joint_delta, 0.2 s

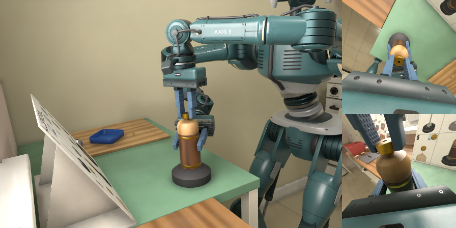R joints 89 22 -119 102 -16 -40 -64, 559 53 958, 75 61 -27, 63 -77 -1, 56. L joints 102 11 -94 64 101 -94 -110, 547 42 1045, 0 0 -100, 28 -96 0, 27. Torso joints 394. Base. Camera 966 655 1247, -50 -83 -26, -84 53 -9

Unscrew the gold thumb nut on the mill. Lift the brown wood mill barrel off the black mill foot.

R500500500500500500500484 L502498501496501498734486 B500500500
